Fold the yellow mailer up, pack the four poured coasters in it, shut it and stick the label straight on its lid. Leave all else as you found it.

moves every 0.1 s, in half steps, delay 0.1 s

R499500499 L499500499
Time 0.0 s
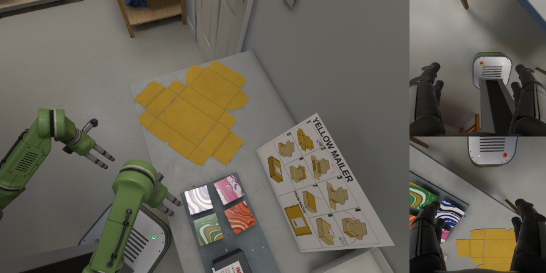C568 R465679270500600500419500558126t518426647i518574647m482574647r482426647e435644205 L398697313500600500581500442126t518574647i518426647m482426647r482574647e350651256

B502503498
B508509492
B516518485
B523527478
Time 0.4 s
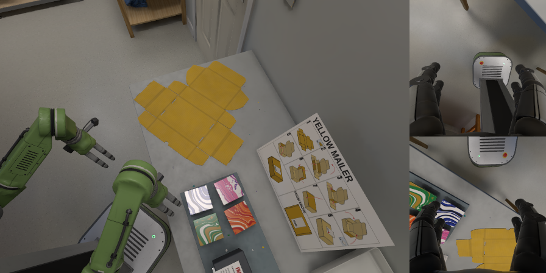C568 R465679271500600501420499560126t518426647i518574647m482574647r482426647e434644208 L399696316500600500580501440126t518574647i518426647m482426647r482574647e350651261

B530536471
B537542465
B541546462
B543549459
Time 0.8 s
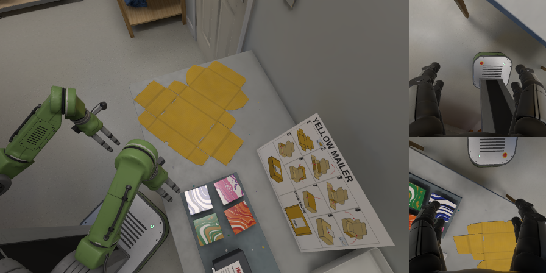C568 R465679287500600500426500567126t518426647i518574647m482574647r482426647e428644225 L403697337500600500574500433126t518574647i518426647m482426647r482574647e349651286

B544550458
B543549459
L501498499 B541546461
B537542465
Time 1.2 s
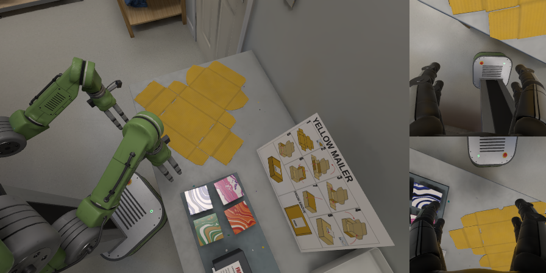C568 R467679304500600500435500576126t518426647i518574647m482574647r482426647e423644247 L412697361500600500565500424126t518574647i518426647m482426647r482574647e352651317

B532537470
B526530476
B518521482
R500498492 B510512490
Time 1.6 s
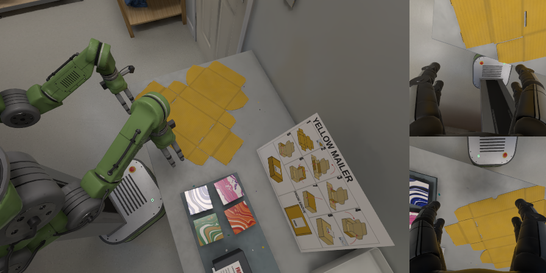C568 R470679315500600499441500580126t518426647i518574647m482574647r482426647e421644260 L420697376500600499559500420126t518574647i518426647m482426647r482574647e356651336

hold
hold
hold
hold
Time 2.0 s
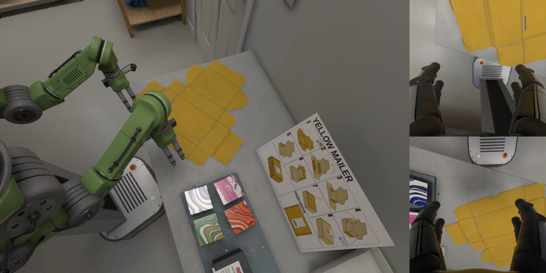C568 R470679314500600500441500581126t518426647i518574647m482574647r482426647e421644262 L420696376500600500559500419126t518574647i518426647m482426647r482574647e356651337

hold
hold
hold
hold
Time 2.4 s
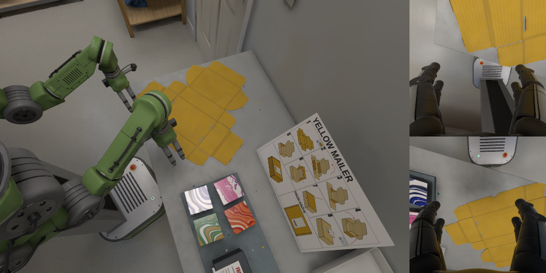C568 R470679315500600500441500581126t518426647i518574647m482574647r482426647e421644262 L420697377500600500559500419126t518574647i518426647m482426647r482574647e356651337

hold
R550532515494456489500t500502500i500498500m500498500r500502500 L529502545520512494500t500498500i500502500m500502500r500498500
R602564538487412476500t500508500i500492500m500492500r500508500 L559504594537526488500t500492500i500508500m500508500r500492500
R634568563485394469500t500512500i500488500m500488500r500512500 L578500612544530487500t500488500i500512500m500512500r500488500
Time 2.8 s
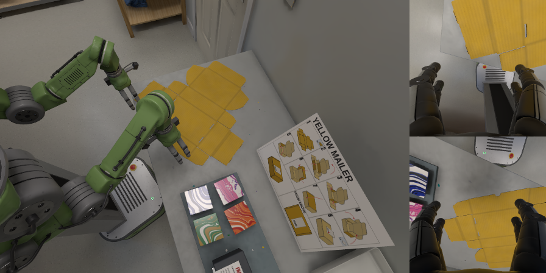C568 R480685318508600496420508559124t518430647i518570647m482570647r482430647e426648267 L426697386504599512552508415125t518571647i518430647m482430647r482570647e360654340

R640554580488394466500t500510500i500489500m500489500r500511500 L582490613548528485500t500489500i500511500m500511500r500489500
R639532590490396462500t500508500i500489500m500489500r500511500 L579476611551526485500t500492500i500511500m500511500r500489500
R636512593488400458500t500506500i500489500m500489500r500511500 L572462606554524485500t500495500i500511500m500511500r500489500
R638488584482408449500t500505500i500489500m500489500r500511500 L562448602556520488500t500495500i500511500m500511500r500489500
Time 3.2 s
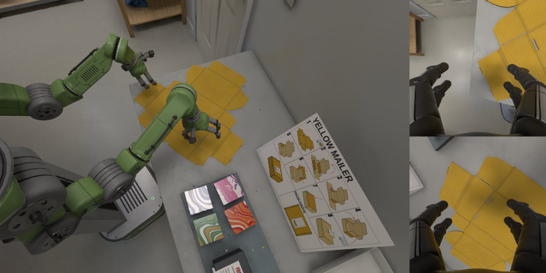C568 R510694336533594502406533487097t518442647i518555647m482555647r482445647e439654280 L443693410518589543537534414097t518558647i518445647m482445647r482555647e369659345

R644470573475416442500t500506500i500489500m500489500r500511500e539492540 L558436601559518491500t500494500i500511500m500511500r500489500
R645450560466424434500t500507500i500489500m500489500r500511500 L558426595559518493500t500493500i500511500m500511500r500489500
R645432552458430429500t500508500i500489500m500489500r500511500 L559418588559520493500t500492500i500511500m500511500r500489500
R634414552451434427500t500509500i500489500m500489500r500511500 L561406578562522493500t500492500i500512500m500512500r500488500
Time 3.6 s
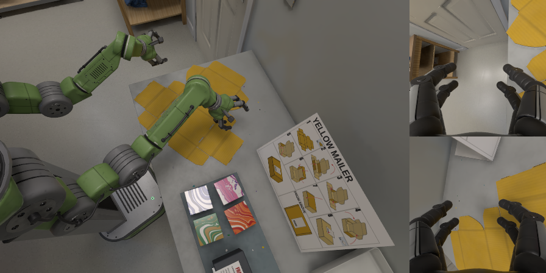C568 R542684350567574508450554432075t518451647i518542647m482542647r482458647e448651290 L456678432529564571528565430075t518549647i518458647m482458647r482542647e375660349

R620400555445438424500t500509500i500488500m500488500r500512500 L560398567564522495500t500491500i500512500m500512500r500488500
R600388555438442423500t500509500i500488500m500488500r500512500 L557390553565522499500t500491500i500512500m500512500r500488500
R581382554434448422500t500509500i500487500m500487500r500513500 L553384543569520503500t500491500i500512500m500512500r500488500
R562382549430456423500t500512499i500487499m500487499r500513499 L547378529574520507500t500488500i500513500m500513500r500487500
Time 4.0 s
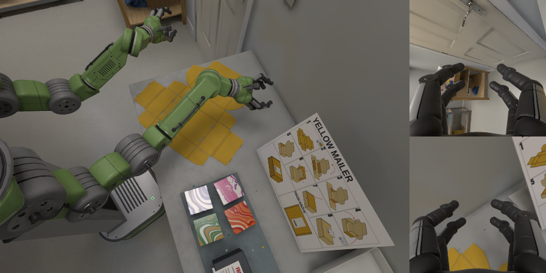C568 R566661362591536518508526404049t518462647i518527647m482527647r482473647e455648296 L469654445542527587520591463050t518538647i518472647m482472647r482528647e380661352

R547384543427464423500t500512499i500487499m500487499r500513499 L547372515577520513500t500488500i500513500m500513500r500487500
R530388546424468423500t500512500i500494500m500494500r500506500 L548374496581520520500t500487500i500506500m500506500r500494500
R515398551420470425500t500511500i500495500m500495500r500505500 L555380478584520523500t500487499i500505499m500505499r500495499
R500412561417472425500t500511500 L567398454582526527500t500497499i500506498m500506498r500494498
